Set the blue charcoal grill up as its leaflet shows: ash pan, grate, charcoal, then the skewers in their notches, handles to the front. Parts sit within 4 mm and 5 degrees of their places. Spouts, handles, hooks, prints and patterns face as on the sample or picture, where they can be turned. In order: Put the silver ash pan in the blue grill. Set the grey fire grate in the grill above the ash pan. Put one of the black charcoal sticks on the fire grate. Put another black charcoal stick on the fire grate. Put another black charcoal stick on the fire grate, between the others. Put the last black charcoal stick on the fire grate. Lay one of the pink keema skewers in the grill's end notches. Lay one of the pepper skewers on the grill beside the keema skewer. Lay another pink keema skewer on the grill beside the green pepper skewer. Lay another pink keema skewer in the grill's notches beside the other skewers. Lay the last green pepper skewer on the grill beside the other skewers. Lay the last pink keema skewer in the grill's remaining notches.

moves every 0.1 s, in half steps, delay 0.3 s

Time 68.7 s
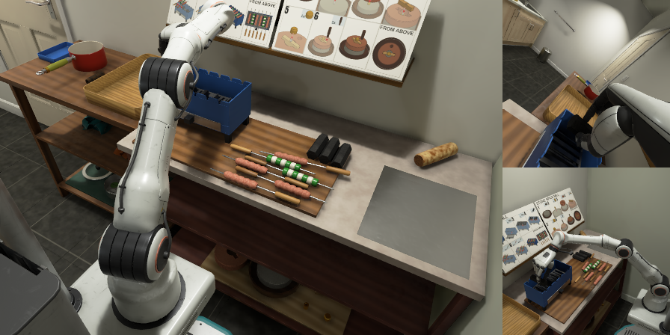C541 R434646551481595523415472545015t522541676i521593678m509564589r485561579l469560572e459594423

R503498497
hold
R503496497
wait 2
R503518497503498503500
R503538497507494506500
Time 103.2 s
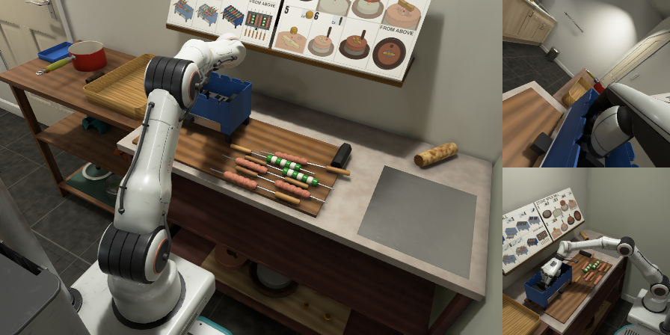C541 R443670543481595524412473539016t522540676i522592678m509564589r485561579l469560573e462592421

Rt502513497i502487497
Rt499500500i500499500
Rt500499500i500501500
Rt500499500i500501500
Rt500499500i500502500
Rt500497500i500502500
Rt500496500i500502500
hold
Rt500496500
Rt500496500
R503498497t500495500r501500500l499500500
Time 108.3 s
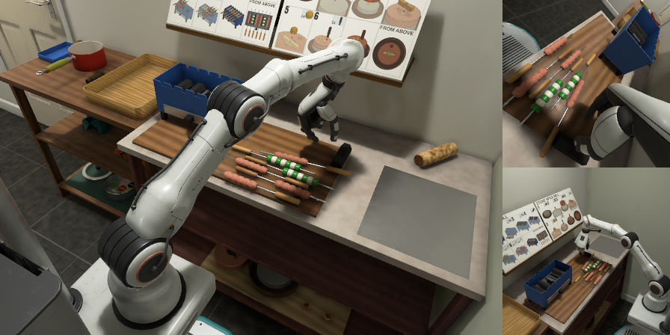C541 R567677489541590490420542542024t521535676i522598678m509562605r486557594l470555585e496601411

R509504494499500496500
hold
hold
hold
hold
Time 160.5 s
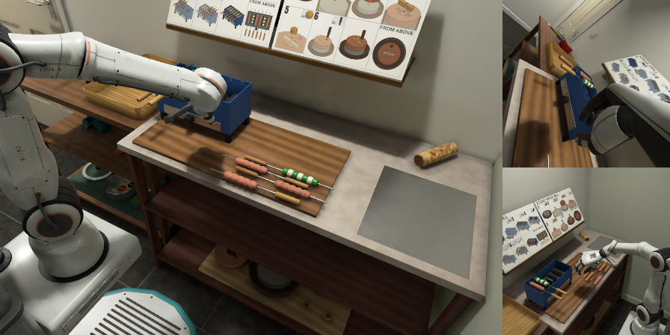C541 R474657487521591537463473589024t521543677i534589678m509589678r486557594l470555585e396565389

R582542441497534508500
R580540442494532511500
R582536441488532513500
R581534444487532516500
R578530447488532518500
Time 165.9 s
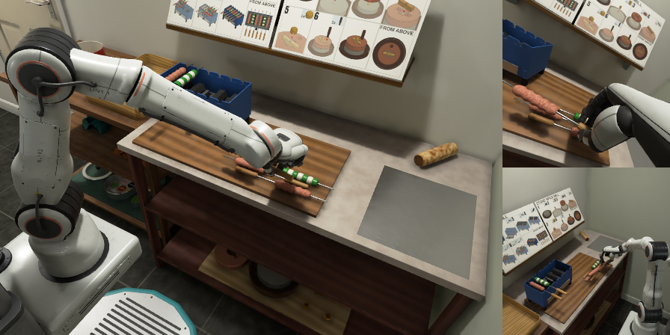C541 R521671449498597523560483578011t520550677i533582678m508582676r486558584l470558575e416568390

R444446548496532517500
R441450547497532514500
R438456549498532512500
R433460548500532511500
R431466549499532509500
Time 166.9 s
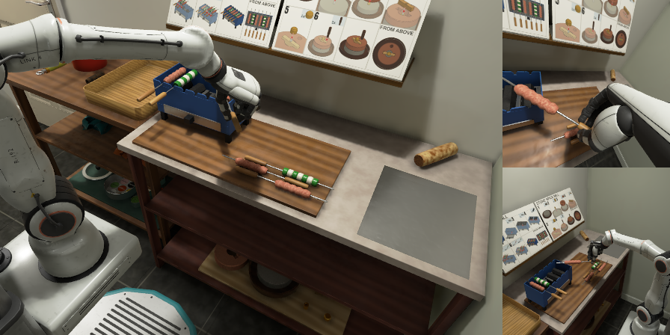C541 R489645475486597520595507531011t521550677i533583678m508582676r486560580l469560573e389565384

R411496564497536499500
R410500566495536498500m499488495r500502499
R411506568492534497500
R411512573491534495500
R416518570489532494500
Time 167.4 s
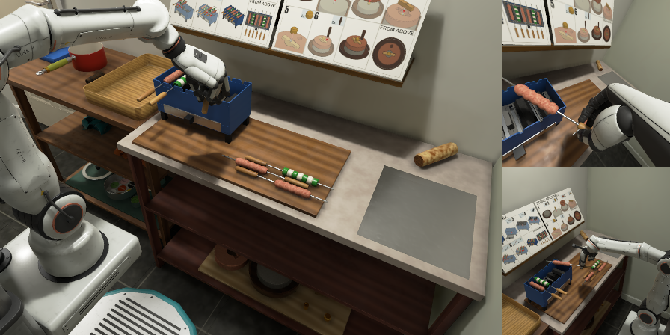C541 R468641492494597522600507498011t521550677i533583678m508582676r486560580l469560573e390565383

R421518566487530494500
R431518558488528496500
R445516546490522497500
R463514532493514499500
R482508514
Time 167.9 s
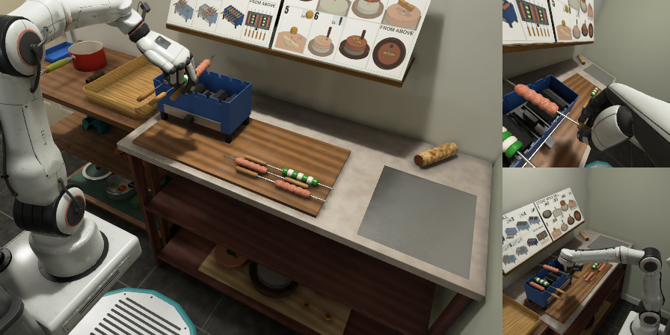C541 R446644510508599513594497467011t521550677i533583678m508582676r486561579l469560573e395567406

R496504501501502502500
hold
hold
Rt505533486i498483493m500489496
hold
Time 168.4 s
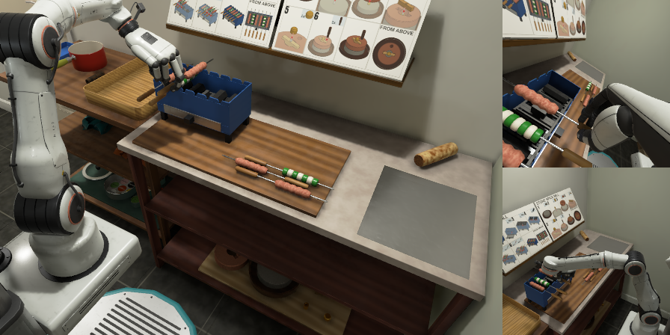C541 R437647518512599506589492456011t520550677i533583678m508582676r486561579l469560573e393572421

hold
hold
R502496495
R504498494
hold
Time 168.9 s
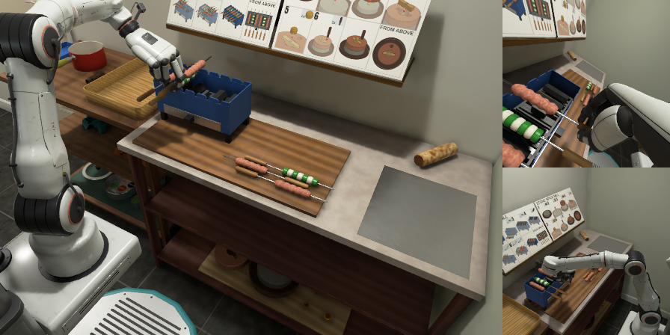C541 R437647518511599506589493456011t521550676i534582678m508582677r486561579l469560573e394572421

hold
R500496496
hold
R501504497500502500500
R502522499497504503500
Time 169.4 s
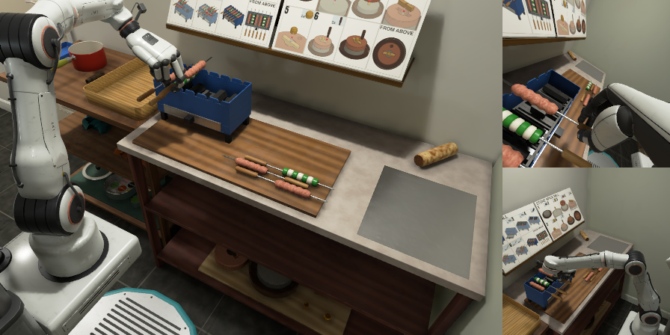C541 R438647517511599506589493456011t521550676i534582678m509582677r486561579l469560573e394572421

R502536499495506504500
R502540499494506502500
R502534499
R501528497
R500516496501500502500
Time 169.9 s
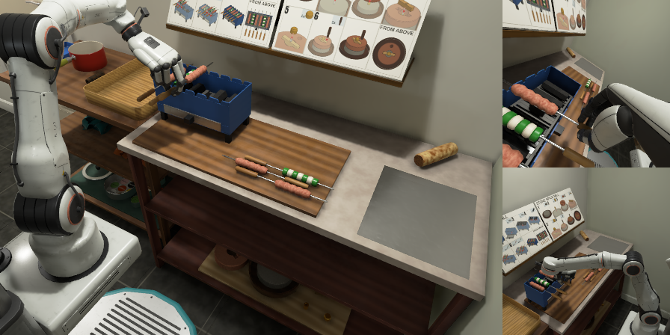C541 R438652517509600503588494454011t521550676i534582678m509582677r486561579l469560573e394573424

R500506496
hold
R501498497502500499500
hold
hold
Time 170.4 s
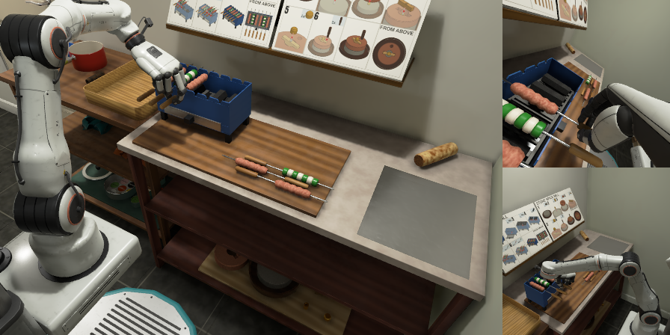C541 R438658517508600501588494452011t521550676i534582678m509583677r486561579l469560573e395574426

R501500497500500500500t503521493i498490496m500493497
Rt501504499i500498499m500499499
R501494497t500499500i500501500m500501500
R501484497t500499500i500501500m500501500
R501474497t500499499i500502500m500502500
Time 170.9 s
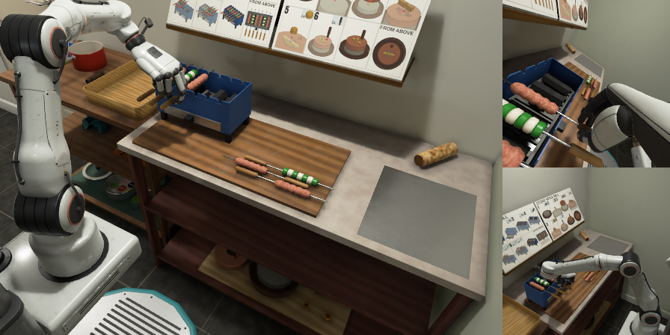C541 R438659517508600501588494453011t521550676i535583678m509583677r486561579l469560573e395574426

R500464496t500499500i500502500m500502500
R503456492503494501500t500496500i500504500m500504500r500498503l501498503
R511450489506486504500i499504500r500498505l500498504
R520460481509478507500t501497500r500496506l501497508
R528474474513470510500t501499500r500498508l500499505
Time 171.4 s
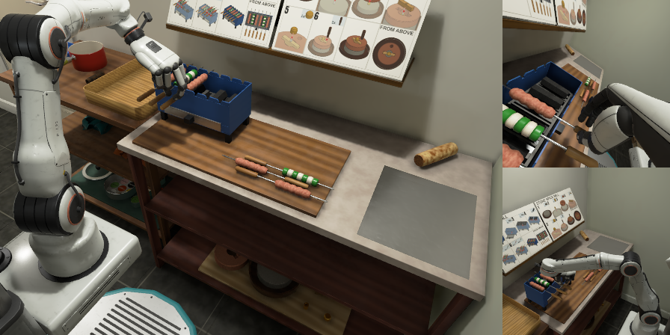C541 R438653517508600502588494453017t520547676i535586678m509586677r486561579l469560573e394574425

R540488465513466510500r500500506l500500504
R550496458512464508500r500501505l501500502
R560506452510464509500r500500503l501500502
R567512447507464508500r500500503l501500502
R576522443504464505500r500499502l500499502
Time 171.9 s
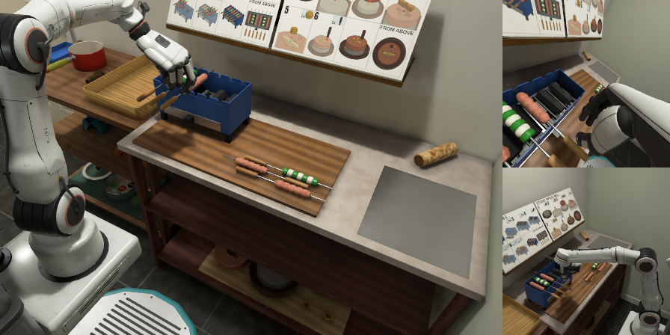C541 R445646512499599512597504477024t521543677i534589678m509589677r486558590l469557581e395567408

R581528439501462504500
R584534436501462502500
R584538436499464498500l501500501
R581542439499464496500
R581544439500462496500
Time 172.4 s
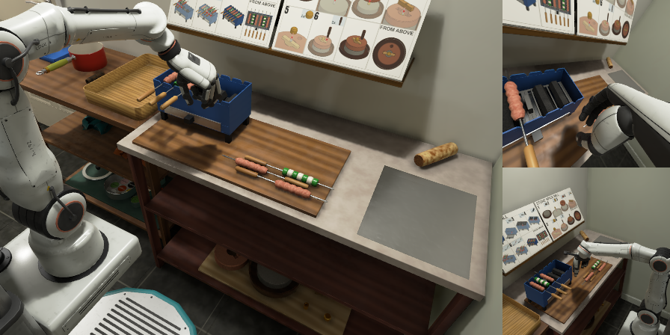C541 R464651497486598514598512513024t521543677i534589678m509589677r486557594l469555584e394565390

R576544443500464494500
R571546446499466492500
R562546451498466490500
R555544454498468490500
R546542460500468489500
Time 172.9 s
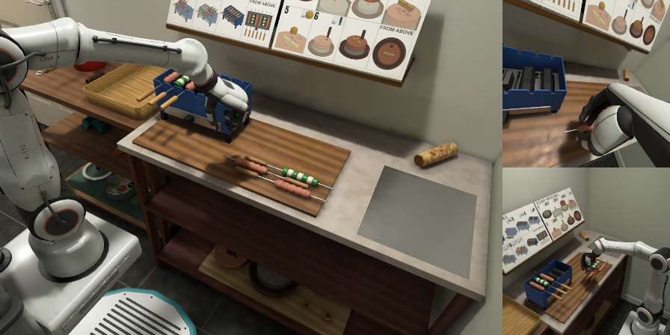C541 R484663482485598508588510546024t521543677i534589678m509589677r486557594l470556585e395565389

R541542464500468489500
R537540468501470487500
R532540472501468487500
R528538474504468488500
R523534478504470488500
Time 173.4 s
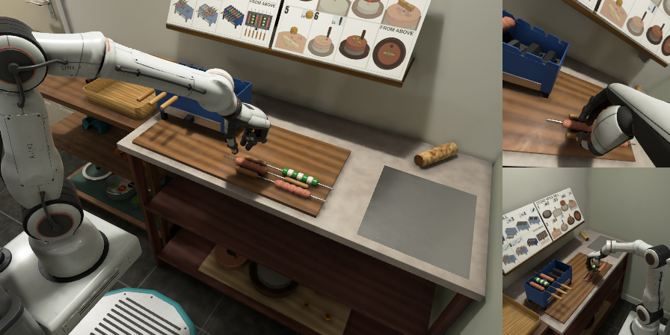C541 R498674471492600503570503571024t521543677i534589678m509589677r486557594l470556585e402566393

R519528482503476490500
R510520487503484492500
R505510491502492495500
R500502496
hold
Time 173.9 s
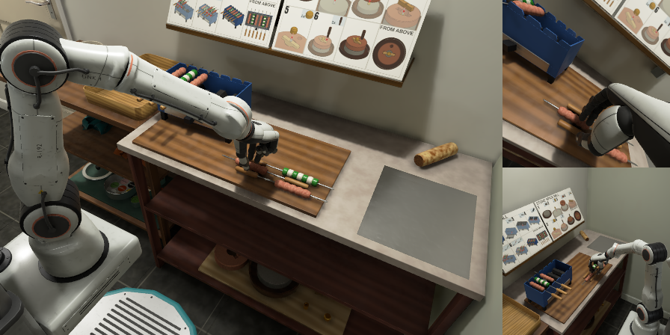C541 R505683465501600505549495587024t521543677i534589678m509589677r486557594l470556585e411567395

R498500501500500500500
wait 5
R496498501
hold
hold
hold
R520502490
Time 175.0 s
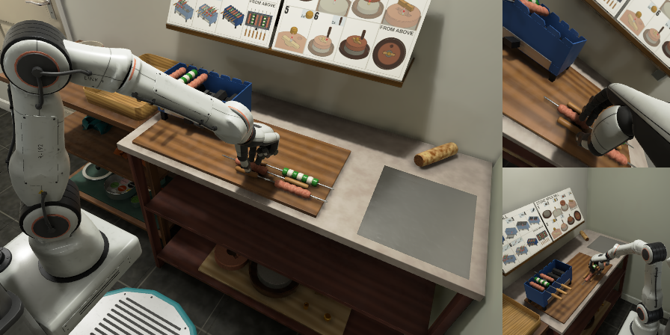C541 R505684465502600506547494588024t521543677i534589678m509589677r486557594l470556585e412567395

R541506479
R557512470502498499500
R563516468502498499500
R547524477
R523532487
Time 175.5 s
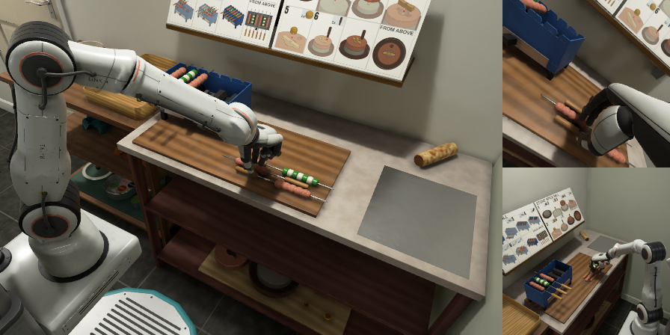C541 R509685463502600506547494588024t521543677i534589678m509589677r486557594l470556585e415568396

R507532495
R499526498
R497522497
R495518493
R493510488m500500501
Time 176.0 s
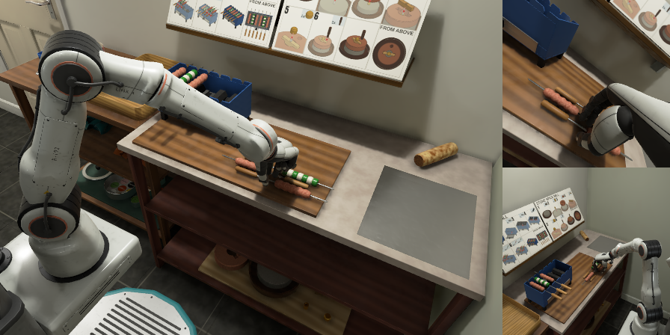C541 R520692458502600507546493588024t521543677i534589678m509589677r486557594l470556585e426572397

R489502483
R487500479
R489496478
R491478484
R495458493
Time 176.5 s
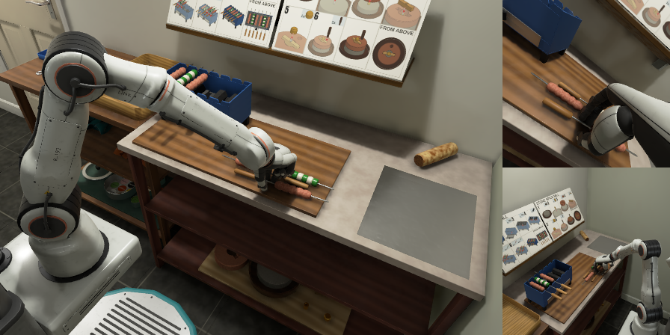C541 R518696456503600507546493588023t521545676i534589678m509589678r486557594l470556585e426572396

R500450500
R501458502
R499476503
R498492501
hold
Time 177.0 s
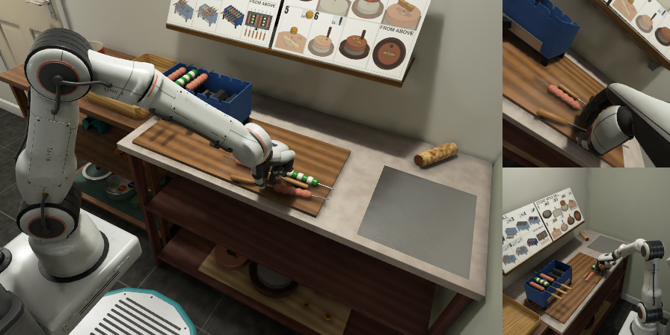C541 R517689453503600507546492588024t521544676i534589678m509589678r486557594l470556585e421570394

hold
R485494506502494495500
R467488513505488491500
R445486520504480494500
R436490524500476500500
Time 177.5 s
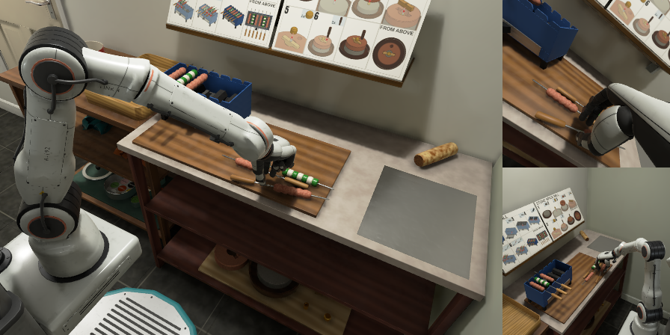C541 R517686453503600507546493589024t521544676i534589678m509589678r486557594l470556585e420570394

R450494520496482506500
R469496515495488509500
R486498508
hold
hold
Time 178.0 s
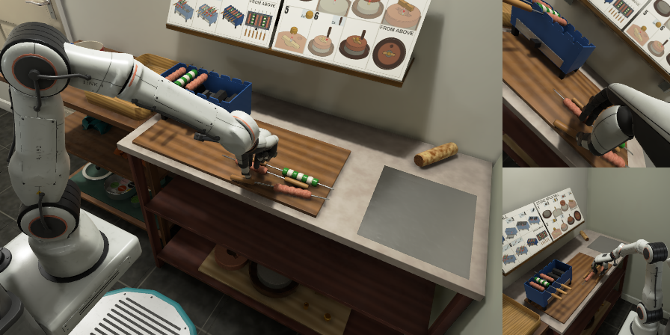C541 R504684459504600508531491595024t521544676i534589678m509589678r486557594l470556585e413568393

hold
R501520497
R502540495499498503500
R500550496
R501544497500500500500
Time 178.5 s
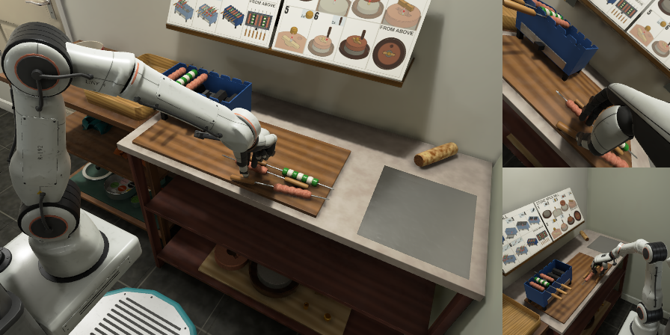C541 R503684459502600507529493595024t521544676i534589678m509589678r486557594l470556585e414568394

R499534498
R499522498
R497510499
R497502499
hold
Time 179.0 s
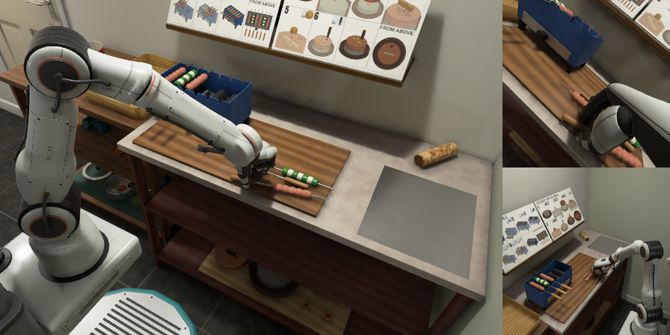C541 R504695459501600507529493596024t521544676i534589678m509589678r486557594l470556585e421570396

hold
Rt500502500i500498500m500496499
Rt500505500i500496500m500494499
Ri500496500m500495500
Rt500504500i500496500m500496500
Rt500499500i500496500m500501500
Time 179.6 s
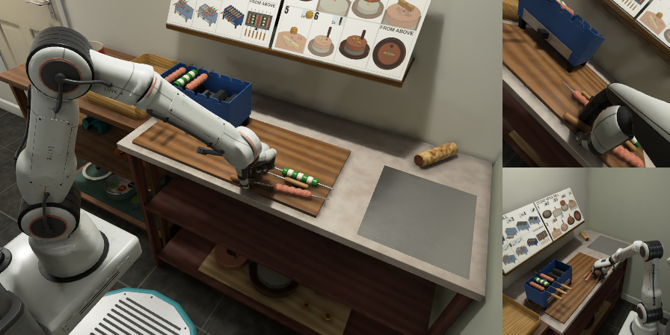C541 R503696458501600507529493596021t521545677i534588678m509587678r486557594l470556585e421570396

Ri500496500m500501500
Rt500501500i499500500m500499500
Rt501514496i499496498m500493497r500500498l500500498
Rt503527491i498490496m499488495r500500496l500500496
Rt504533487i498485494m499485493r500500496l501501496
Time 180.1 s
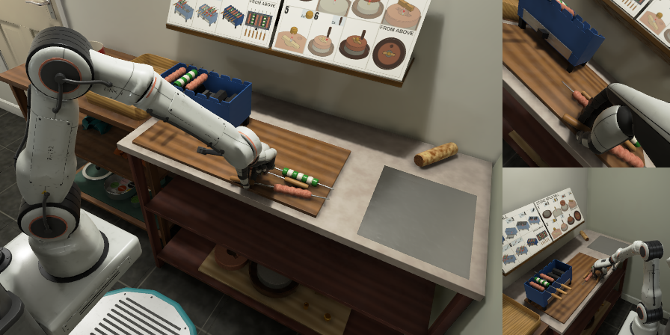C541 R503696458501600507529493596016t521546677i534582678m509585678r486557594l470556585e421570396

R500496500m499485493r500500496l501501496
R498478501499500496500t503531488r500500496l501501496
R496456500499500492500r500500496
R494440500499496487500r500501496l500501497
R493434503500492483500r500501496l500501497
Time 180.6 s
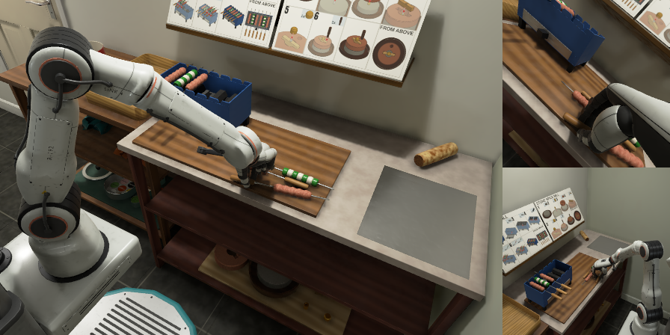C541 R504696459501600507529493596010t522550676i534582677m509582677r486557588l470557579e421570396

R488442507505486481500
R480448510511478478500r499501497l500501497
R477456512511474478500
R474462517511474480500
R470462523512472482500r500502499l500501499
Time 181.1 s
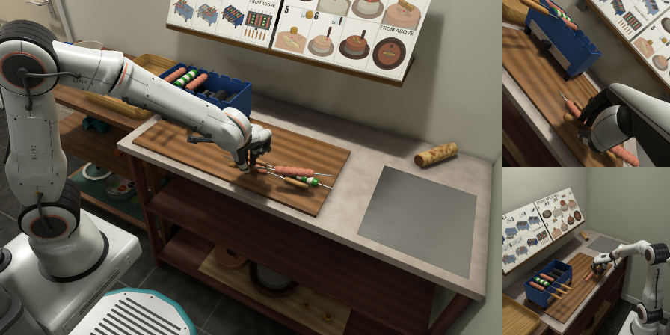C541 R502681460515598509520488597010t521550676i534582677m509583678r486558583l470558575e409567392

R463462526512470482500
R457458532508468484500
R450456542504466488500t504531488r499502499
R444456548500466494500
R440456554499464496500
